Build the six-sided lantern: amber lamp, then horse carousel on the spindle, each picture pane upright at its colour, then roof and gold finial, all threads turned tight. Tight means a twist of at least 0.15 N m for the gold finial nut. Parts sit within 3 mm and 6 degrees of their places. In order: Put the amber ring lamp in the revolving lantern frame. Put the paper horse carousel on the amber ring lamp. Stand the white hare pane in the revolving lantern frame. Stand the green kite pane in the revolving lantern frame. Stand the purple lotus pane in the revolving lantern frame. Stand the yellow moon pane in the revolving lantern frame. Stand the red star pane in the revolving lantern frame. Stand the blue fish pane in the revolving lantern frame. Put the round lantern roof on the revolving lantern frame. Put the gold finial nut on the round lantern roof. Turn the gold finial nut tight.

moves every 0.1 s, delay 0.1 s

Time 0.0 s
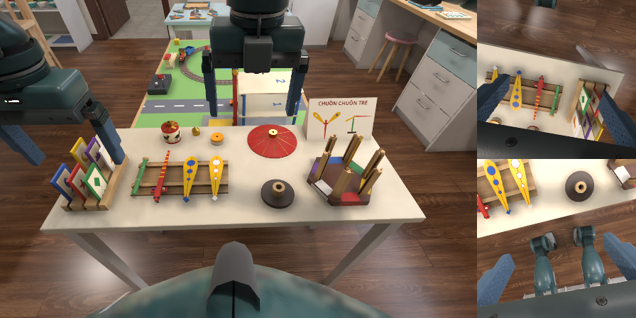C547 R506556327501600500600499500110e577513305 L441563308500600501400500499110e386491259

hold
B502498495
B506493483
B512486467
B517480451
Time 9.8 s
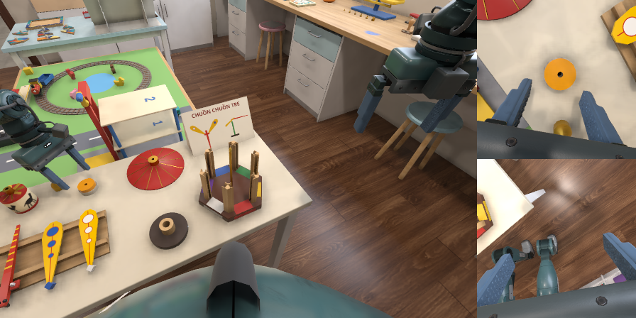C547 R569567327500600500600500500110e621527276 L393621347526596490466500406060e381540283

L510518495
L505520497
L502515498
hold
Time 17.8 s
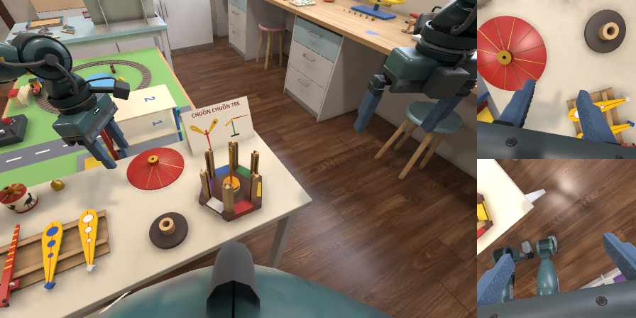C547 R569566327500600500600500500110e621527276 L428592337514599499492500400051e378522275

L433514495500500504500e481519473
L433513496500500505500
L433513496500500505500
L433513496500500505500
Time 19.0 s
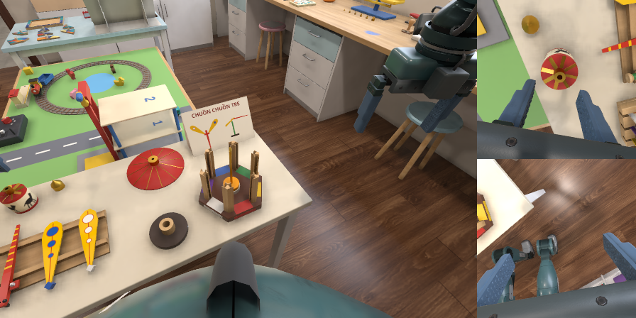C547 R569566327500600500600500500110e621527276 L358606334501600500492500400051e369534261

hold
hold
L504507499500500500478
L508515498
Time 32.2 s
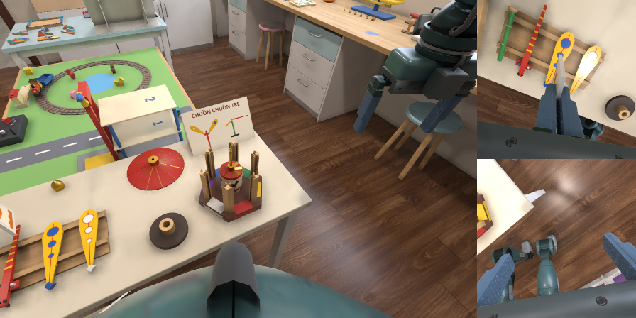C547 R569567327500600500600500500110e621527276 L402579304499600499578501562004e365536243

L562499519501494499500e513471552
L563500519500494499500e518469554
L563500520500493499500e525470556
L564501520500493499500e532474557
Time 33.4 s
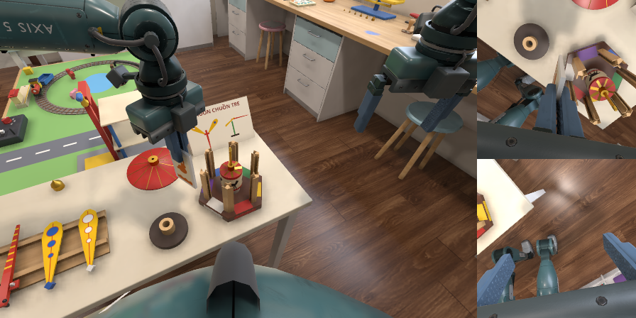C547 R569566327500600500600500500110e621527276 L479578326499600499559501581004e412513301

L523500508
L510500504500499499500
L503500502
hold
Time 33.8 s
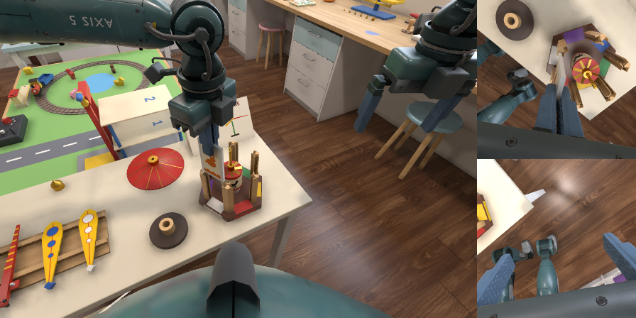C547 R569566327500600500600500500110e621527276 L487578328500600500557500582004e417513303

hold
L500503500
L501507500501500501500
L501510499
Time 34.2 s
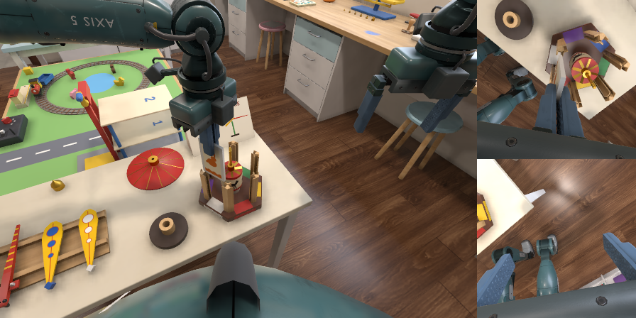C547 R569566327500600500600500500110e621527276 L487579328500600500557500582004e418513304

L500512499
L499518500
L499526500
L500534500
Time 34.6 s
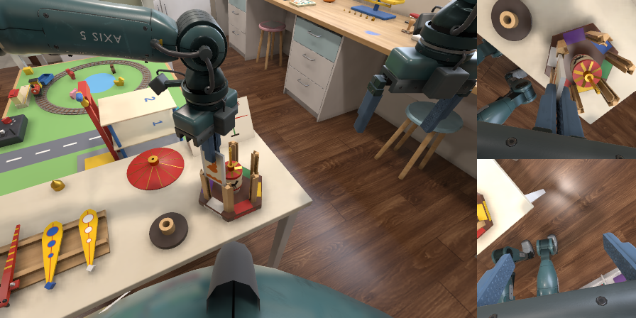C547 R569566327500600500600500500110e621527276 L488586328499600501556500583004e418517305

L500539500
L500536500
L500531499
L500521500
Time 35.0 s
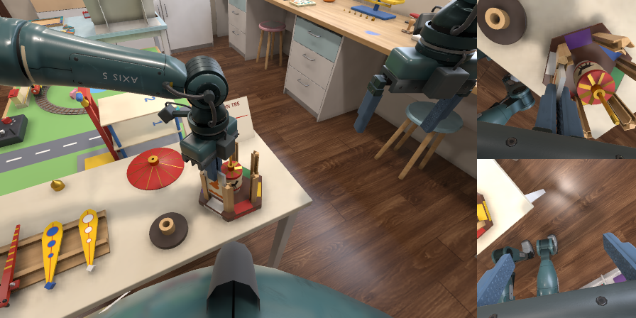C547 R569566327500600500600500500110e621527276 L488599328499600500557500583004e419523307

L500514500
L500507500
L500504500
hold
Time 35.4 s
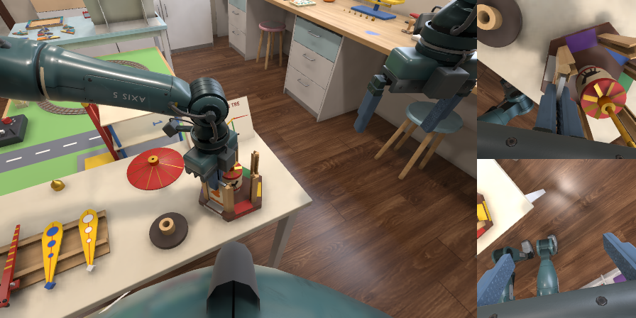C547 R569566327500600500600500500110e621527276 L488606328499600501557500582004e420526308

hold
L500502500500500500516
hold
hold
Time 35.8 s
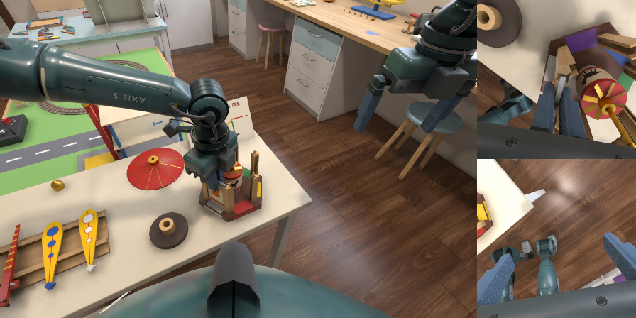C547 R569566327500600500600500500110e621527276 L488607328500600500557500582017e420526308

hold
L500495500
L500486500
L497475499500501500500e495484495
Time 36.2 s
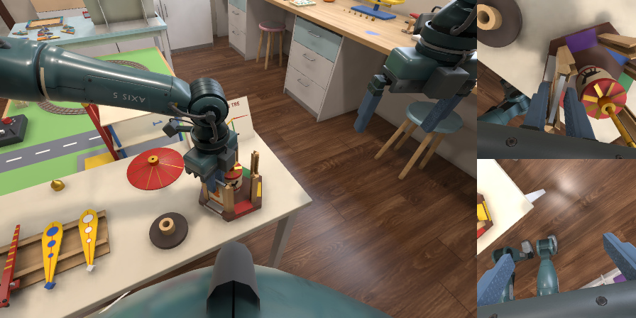C547 R569566327500600500600500500110e621527276 L488605328500600500557500582020e420526308

L492465497500502500500
L480468490500504500500
L462481482500505500500
L448495475499506500500
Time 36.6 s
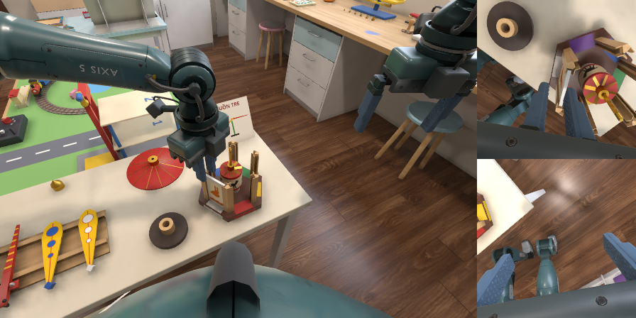C547 R569566327500600500600500500110e621527276 L482593325500600501560499580020e415519304

L442501472499506500500
L440503471500506500500
L438504470500507500500e446507451
L439504470499507501500
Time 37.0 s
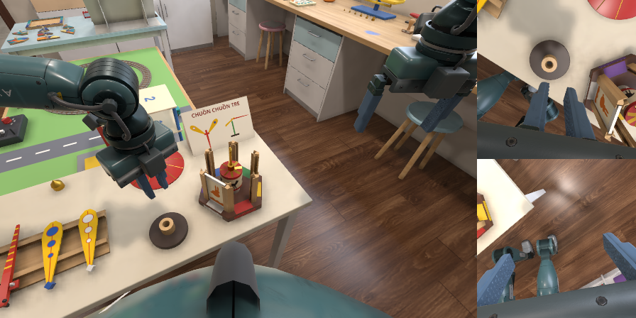C547 R569566327500600500600500500110e621527276 L457593314500600501567499574020e392520290

L440504470499507501500
L438504470499507501500
L438504470500506501500
L438504470500506501500
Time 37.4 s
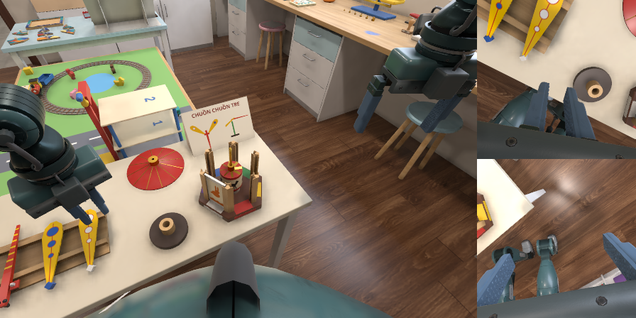C547 R569567327500600500600500500110e621527276 L428595300500600501575499567020e368531256

L439504471499507501500
L438504471499507501500
L437504470499506501500e508541425
L437504470499506501500e516539435
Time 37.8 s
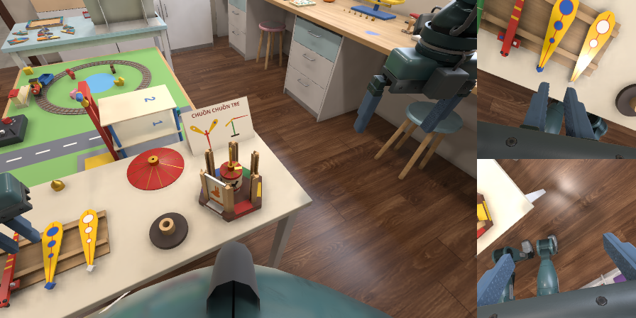C547 R569567327500600500600500500110e621527276 L403597288500600501581499559020e366548223

L438505471499507500500e518522444
L437505470499507500500
L437504469499507501500e516496460
L438503470500506501500e515495468
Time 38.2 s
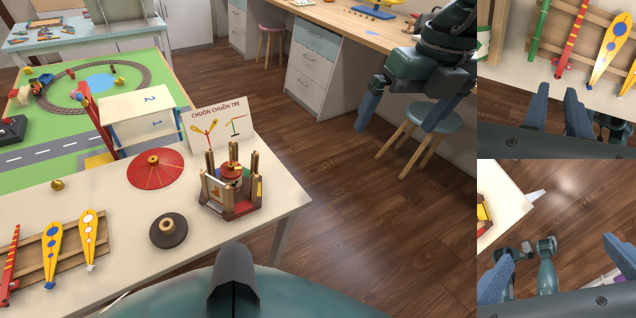C547 R569566327500600500600500500110e621527276 L381598278501600500585499552020e372554206

L440503472500506501500e512497477
L450503477500505501500e508499486
L462502482499504501500e504499493
L477501489
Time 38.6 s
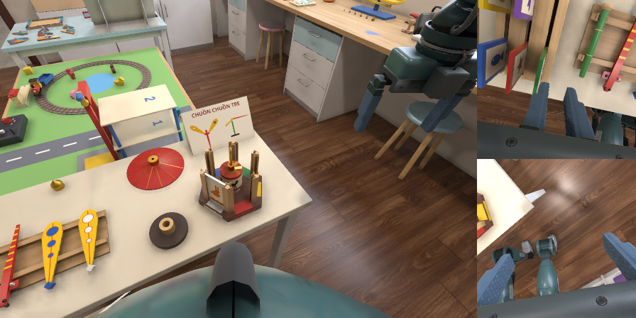C547 R569566327500600500600500500110e621527276 L359600267501600500589499545020e377553195

L490500496500501501500
hold
hold
hold
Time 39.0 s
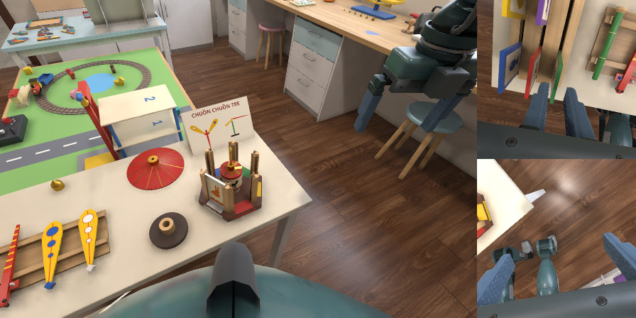C547 R569566327500600500600500500110e621527276 L354600265500600500590500543020e377553194

L499505500
L499511500
L500518500500501500500
L500521499
L500518499e501503500
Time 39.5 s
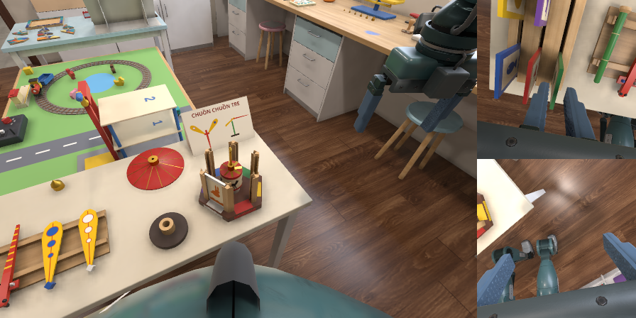C547 R569566327500600500600500500110e621527276 L354604265500600500590500543020e377553194

L500512500e501504500
hold
hold
L500500500
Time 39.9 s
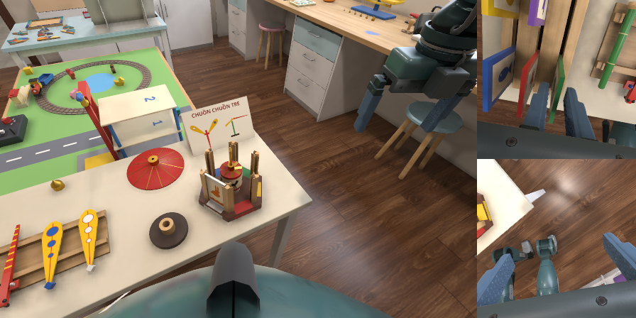C547 R569566327500600500600500500110e621527276 L354609265500600500591500543020e378554194

hold
L500500500500500500480
hold
hold
hold
